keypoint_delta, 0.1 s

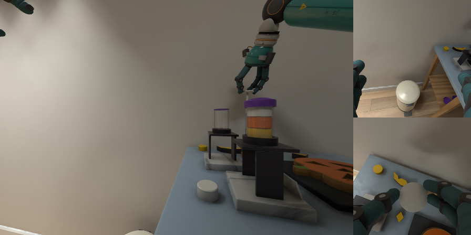R 273 -110 458, -1 81 59, 97 -13 20, 34, tips 0 -26 145, 12 23 146, -12 28 147. L -334 -190 226, 35 48 80, 93 -5 -37, 126, tips 0 75 145, 12 -74 147, -12 -74 147. Base. Head -1 0. Camera 960, 0 0 100, 100 0 0

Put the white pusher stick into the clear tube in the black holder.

R461479481504498500474502500t500503499i500501500m500495499 L500500500 B500500500
